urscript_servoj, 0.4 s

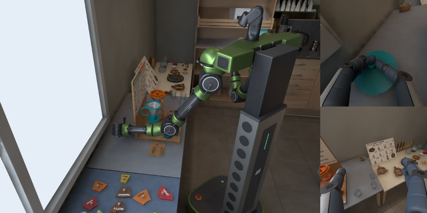R joints 23 22 127 82 -103 71, 597 -219 397, 85 40 -34, 42 -91 0, 126, tips 0 -75 146, 12 74 147, -12 74 147. L joints 44 27 58 56 -95 -8, 646 501 28, 89 -15 -42, -31 -89 -34, 4, tips 0 11 144, 12 -4 143, -12 -16 147. Torso joints 573. Base. Camera -706 1101 1075, 70 -49 -52, -58 -81 -1
servoj([0.4038, 0.3816, 2.2181, 1.4286, -1.7935, 1.2403]) # right
rq_move(0) # right
set_thumb([0.000, -0.075, 0.146]) # right
set_index([0.012, 0.074, 0.147]) # right
set_middle([-0.012, 0.074, 0.147]) # right
servoj([0.7720, 0.4637, 1.0185, 0.9849, -1.6512, -0.1437]) # left
rq_move(247) # left
set_thumb([0.000, 0.011, 0.144]) # left
set_index([0.012, -0.004, 0.143]) # left
set_middle([-0.012, -0.016, 0.147]) # left
set_torso([0.573])
set_base([0.000, 0.000, 0.0000])

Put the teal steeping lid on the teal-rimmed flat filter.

servoj([0.4046, 0.3812, 2.2192, 1.4299, -1.7935, 1.2416]) # right
servoj([0.8044, 0.4110, 1.1548, 0.9934, -1.6806, -0.0619]) # left
rq_move(255) # left
set_thumb([0.000, 0.001, 0.140]) # left
set_index([0.012, -0.002, 0.142]) # left
set_middle([-0.012, 0.000, 0.141]) # left
